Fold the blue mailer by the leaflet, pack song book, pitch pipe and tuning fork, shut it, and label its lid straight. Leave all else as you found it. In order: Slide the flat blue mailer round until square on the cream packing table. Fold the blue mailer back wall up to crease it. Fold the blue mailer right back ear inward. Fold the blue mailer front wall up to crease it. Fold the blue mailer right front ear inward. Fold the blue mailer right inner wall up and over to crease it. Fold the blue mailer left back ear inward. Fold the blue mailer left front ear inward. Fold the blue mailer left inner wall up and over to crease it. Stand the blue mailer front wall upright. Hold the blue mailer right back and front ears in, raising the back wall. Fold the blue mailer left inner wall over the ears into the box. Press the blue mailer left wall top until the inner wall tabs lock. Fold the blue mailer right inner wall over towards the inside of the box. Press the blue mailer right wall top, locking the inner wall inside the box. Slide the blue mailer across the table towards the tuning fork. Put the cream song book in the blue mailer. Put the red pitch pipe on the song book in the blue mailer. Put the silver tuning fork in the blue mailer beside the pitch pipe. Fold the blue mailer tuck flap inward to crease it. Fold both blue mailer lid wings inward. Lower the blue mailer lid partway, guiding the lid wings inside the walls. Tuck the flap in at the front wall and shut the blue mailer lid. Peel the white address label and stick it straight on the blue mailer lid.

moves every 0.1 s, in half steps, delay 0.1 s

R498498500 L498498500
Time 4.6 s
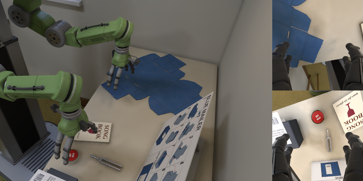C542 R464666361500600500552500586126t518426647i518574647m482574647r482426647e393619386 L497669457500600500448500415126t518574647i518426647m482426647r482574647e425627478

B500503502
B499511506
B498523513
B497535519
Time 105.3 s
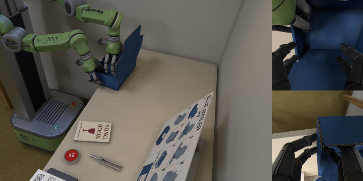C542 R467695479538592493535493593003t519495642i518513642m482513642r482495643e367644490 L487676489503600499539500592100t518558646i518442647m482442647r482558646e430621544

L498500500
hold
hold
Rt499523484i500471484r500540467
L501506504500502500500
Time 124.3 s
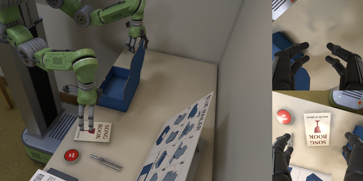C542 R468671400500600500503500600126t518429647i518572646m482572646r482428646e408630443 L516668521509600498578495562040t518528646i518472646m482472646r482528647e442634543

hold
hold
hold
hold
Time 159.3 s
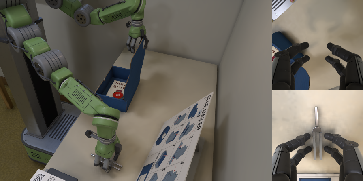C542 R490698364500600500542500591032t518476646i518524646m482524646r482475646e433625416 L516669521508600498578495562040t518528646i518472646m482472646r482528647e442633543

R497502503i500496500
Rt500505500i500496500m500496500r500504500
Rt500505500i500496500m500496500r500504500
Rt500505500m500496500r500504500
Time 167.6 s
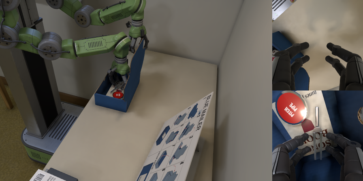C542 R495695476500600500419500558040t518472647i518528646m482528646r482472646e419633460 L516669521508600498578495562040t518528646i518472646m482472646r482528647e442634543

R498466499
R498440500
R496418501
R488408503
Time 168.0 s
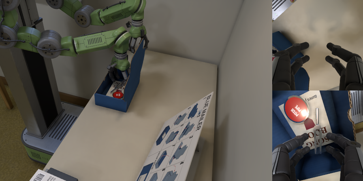C542 R495689476500600500419500558040t518472647i518528646m482528646r482472646e419630460 L517669521508600498578495562040t518528646i518472646m482472646r482528647e442634543

R475404506
R473426507e490472500
R483462504
R494490499
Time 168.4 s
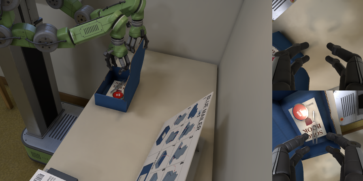C542 R491670477501600500419501558040t518472647i518528646m482528646r482472646e417623460 L516669521508600498578495562040t518528646i518472646m482472646r482528647e442634543

hold
hold
hold
R498498500
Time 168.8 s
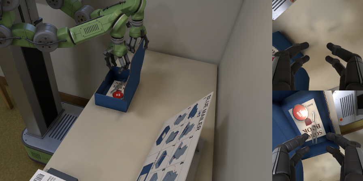C542 R491670477500600500419500558040t518472647i518528646m482528646r482472646e417623460 L517669521508600498578495562040t518528646i518472646m482472646r482528647e442634543

R498488500e502490501 L498488500e502490500
R498472500e502474501 L498472500e502472500
R498456500e502460501 L498456499e502458500
R498448500e502452501 L498448499e502452500
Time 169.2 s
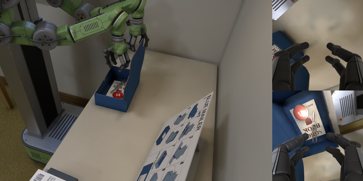C542 R491667477500600500419500558040t518472647i518528646m482528646r482472646e417620460 L517666521508600498578495562040t518528646i518472646m482472646r482528647e442631543

R498450499e502452501 L498448499e502452500
R498458499e502456500 L498456500e500456500
R498472499e500470500 L498472500e500470500
R498488500
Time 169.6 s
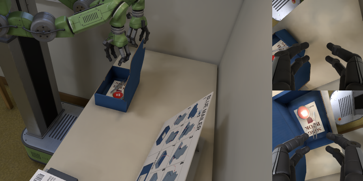C542 R491656477500600500419500558040t518472647i518528646m482528646r482472646e417611460 L516655521508600498578495562040t518528646i518472646m482472646r482528647e442622543

hold
hold
hold
hold
B498497500
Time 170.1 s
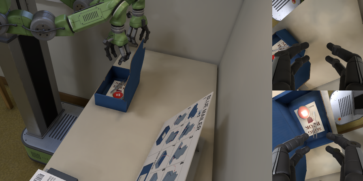C542 R491656477500600500419500558040t518472647i518528646m482528646r482472646e417609460 L517655521508600498578495562040t518528646i518472646m482472646r482528647e442620543

B489489500
B478478500
B468470500
B465467500
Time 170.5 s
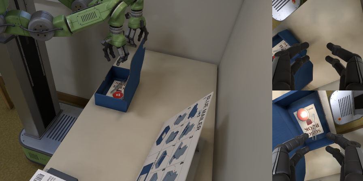C542 R487656475499600500419500558040t518472647i518528646m482528646r482472646e411609458 L513656519507600497578496563040t518528646i518472646m482472646r482528647e437620540

B469470499
B479480499
hold
hold
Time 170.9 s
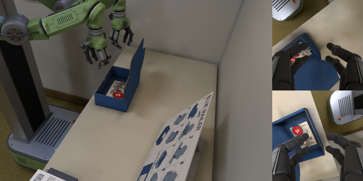C542 R467655465501600501419501558040t518472647i518528646m482528646r482472646e396609450 L493653509509600498578494562040t518528646i518472646m482472646r482528647e422620532

hold
hold
hold
hold
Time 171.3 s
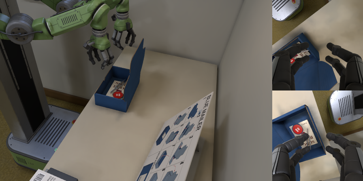C542 R472656467499600500419500558040t518472647i518528646m482528646r482472646e397609450 L498656511508600497578496562040t518528646i518472646m482472646r482528647e422620532

hold
hold
hold
hold
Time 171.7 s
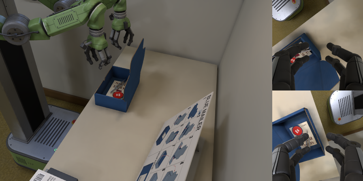C542 R469655466500600500419500558040t518472647i518528646m482528646r482472646e396609450 L495654510509600498578495562040t518528646i518472646m482472646r482528647e422620532

R504480464509530504500e505496486 L512514522492520500500e500502500
R502456425520562507500e511492470 L518524541484538502500e515520519
R503444404525578510500e515486461 L523530550478548503500e515516513
R504448406525578510500 L526530549478548501500
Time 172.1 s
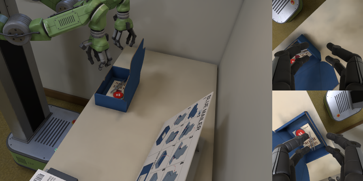C542 R471652460499600507433494574040t518472647i518528646m482528646r482472646e397608447 L498658514506599491586499552040t518528646i518472646m482472646r482528647e423622534

R508448407525576510500 L530530548478548501500e541514525
R506452408526576512500e514482457 L529536551480548503500e528514514
R506448408523576511500e516486457 L529532551480548501500e552504528
R504448408523578511500e508480457 L526532547480544503500
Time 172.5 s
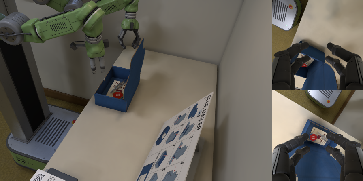C542 R472641441501596527482474595040t518472647i518528646m482528646r482472646e399603439 L504664524498597475598507519040t518528646i518472646m482472646r482528647e431624539

R502448409523578511500e506476457 L516516531488528501500
R505448410523576511500e506478455 L503504512
R505452410525576510500e508484455
R508452414526576512500e509486454
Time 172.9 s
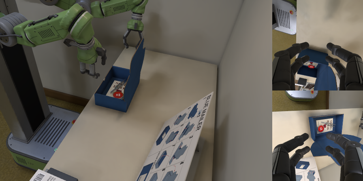C542 R473630422513591540536459584040t518472647i518528646m482528646r482472646e400599430 L508669530490594466599510497040t518528646i518472646m482472646r482528647e438623543

R519458427525574519500e522484455
R534464444525570525500e533470459 Le502502500
R544472460526564537500
R551480471527560545500
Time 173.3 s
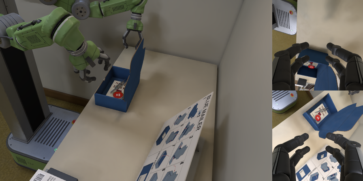C542 R478621407524585546577454545040t518472647i518528646m482528646r482472646e404594420 L508669530491594467600509498040t518528646i518472646m482472646r482528647e438623543

R556482478528558549500e568450457 L500498500
R560484483530558548500e572466456
R562484485530558548500e572474456
R559486488527554545500e564478460
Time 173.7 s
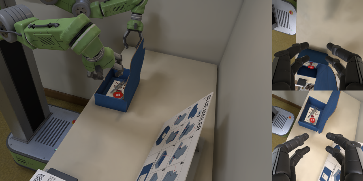C542 R489618401518581556598479500040t518472647i518528646m482528646r482472646e417583411 L508669530491594467600509498040t518528646i518472646m482472646r482528647e438623543

R535490493517536529500e539488476
Re515500492
hold
hold
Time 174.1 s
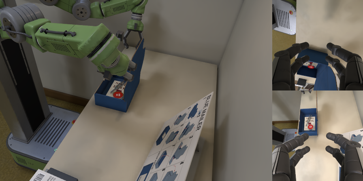C542 R497616399516576563596503473040t518472647i518528646m482528646r482472646e425579405 L508669529491594467600509497040t518528646i518472646m482472646r482528647e438623543

hold
hold
R500502502 L498500500
hold
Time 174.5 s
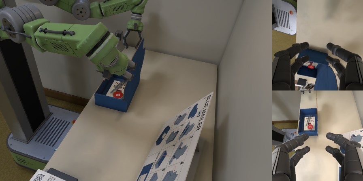C542 R497616399516576562596502472040t518472647i518528646m482528646r482472646e425580405 L508669530491594467600509498040t518528646i518472646m482472646r482528647e438623543

L496500501
hold
hold
hold
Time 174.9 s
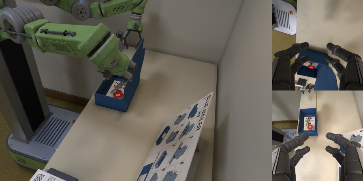C542 R497616400516576562596502473040t518472647i518528646m482528646r482472646e425580405 L508669530491594467600509498040t518528646i518472646m482472646r482528647e438624543

R507504544t500505500i500496500m500495500r500505500
R517510584
R520514608t500505500i500496500e503544555 Le504498499
R522512608t500505500i500496500m500495500r500504500 L499498502
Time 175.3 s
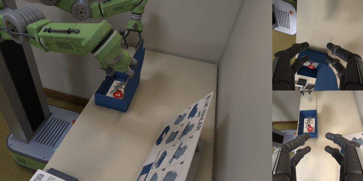C542 R499617407516576562596502473034t518476646i518525646m482524646r482475646e425583410 L508669529491594467600509498040t518528646i518472646m482472646r482528647e438624543

R522512608t500505500i500496500r500504500 L498498500
R521512602t500505500i500496500m500496500r500504500
R519518594500502498500t500505500i500496500m500496500r500504500
R517524586t500505500i500496500m500496500r500504500
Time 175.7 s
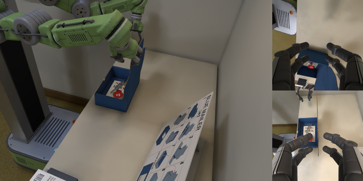C542 R504620427516577562596502473024t518481646i518522646m482520646r482479646e426590420 L508669530490594467600509498040t518528646i518472646m482472646r482528647e438623543

R513534569t500505500i500496500m500496500r500504500
R510542551t500505500i500496500m500495500r500504500
R508550541t500505500i500496500r500504500
R507548537t500505500i500496500m500495500r500504500
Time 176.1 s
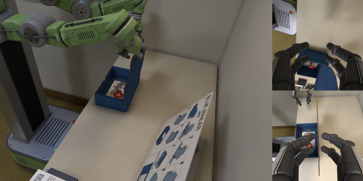C542 R509627445517577562596501472012t518488646i518516646m482515646r482485646e426597427 L508669530491594467600509498040t518528646i518472646m482472646r482528647e438623543

R504530524t500505500i500496500m500495500r500504500e504526509 Le502498500
R498510509t500504500i500496500m500495500r500504500
Rt501500500i500496500m500495500r500505500
R496498499499500496500t500499500i500496500m500500499r500505500
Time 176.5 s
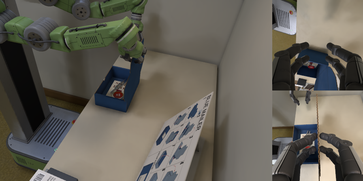C542 R510634450517577562596501472003t518493647i518512646m482511647r482489646e426602430 L508669530491594467600509498040t518528646i518472646m482472646r482528647e438623543

R488500501494500475500i500495500m500501499r500505500
R479502505488500451500i500495500r500504500
R471504507485500440500t500505498i500494497m500493498r500505497
R471506507483500438500t500509496i500488494m500486495r500512494
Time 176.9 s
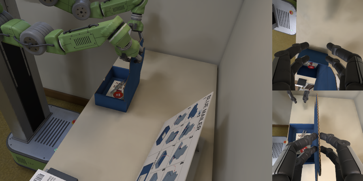C542 R509634450530576558595484472002t518493647i518510648m482511646r482492647e418610432 L508669530490594467600509498040t518528646i518472646m482472646r482528647e438623543

R473510507482500436500t500511494i500482490m500482492r500518490
R473514507484498436500m500486494
R473518507484498436500t500507496r500518491
R475522506482498434500t500506497i500481491r500518492
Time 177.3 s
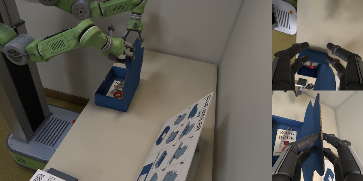C542 R504635452561562549578442477000t518498644i518512647m482505645r482491647e397626438 L508669530491594467600509498040t518528646i518472646m482472646r482528647e438623543

R479528505482498434500t500505498
R483532504482498434500
R484534504482500434500
R488536503482500436500m500486493
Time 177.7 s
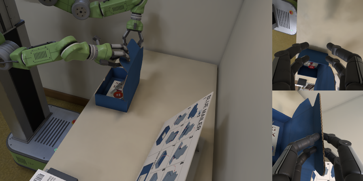C542 R501638453583535543544411487000t519498644i518512647m482506645r482491646e376637443 L508669530491594467600509498040t518528646i518472646m482472646r482528647e438623543

R492538502483500438500
R494540501484500442500r500518492
R498544500486502452500
R503544497490502466500
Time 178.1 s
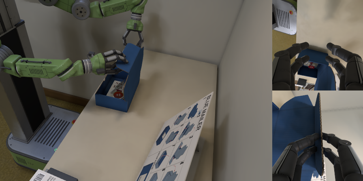C542 R499643453591502541502400499000t519498645i518512647m482507646r482493646e367643445 L508669530491594467600509498040t518528646i518472646m482472646r482528647e438623543

R501524498496502491500i500481491m500483492r500514493
R496494501504500517500
R494476501511500538500t500508496i500483492m500481491r500510495
R498472500515500552500
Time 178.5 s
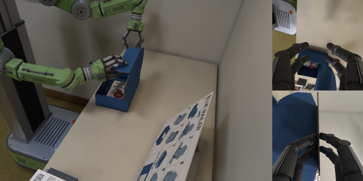C542 R499646453591494540493400502000t518496646i518510646m482509646r482496646e367645445 L508669530490594467600509498040t518528646i518472646m482472646r482528647e438623543

R502472500516500556500m500481490r500512494
R506474499516500556500
R509476496516500556500
R511476495514500556500
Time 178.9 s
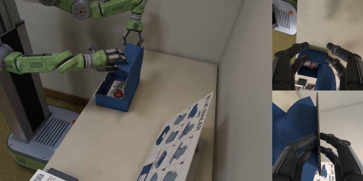C542 R499641453588523542529405491000t518496646i518510646m482508646r482494646e370640444 L508669530491594467600509498040t518528646i518472646m482472646r482528647e438623543

R507484496509502539500
R501492498504502517500
hold
hold
